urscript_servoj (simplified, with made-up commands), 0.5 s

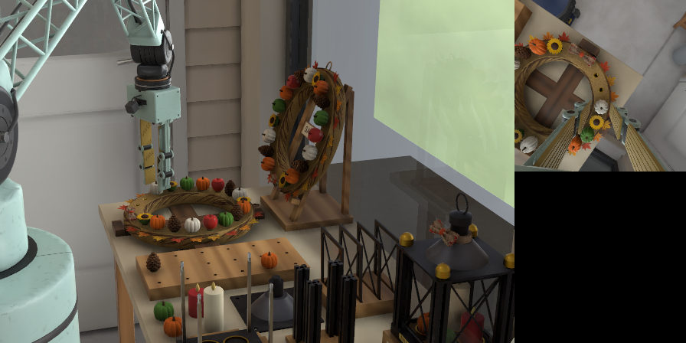R joints 27 67 67 0 46 38, 908 -441 86, 0 0 -100, 90 43 0, 49. Torso joints 283. Base. Camera -1123 -53 858, 89 -29 -35, -31 -95 1
servoj([0.4657, 1.1730, 1.1736, -0.0012, 0.7979, 0.6631])
rq_move(184)
set_torso([0.283])
set_base([0.000, 0.000, 0.0000])

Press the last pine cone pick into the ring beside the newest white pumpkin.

servoj([0.4902, 1.0295, 1.4663, -0.0018, 0.6536, 0.6185])
set_base([0.000, 0.000, -0.0007])
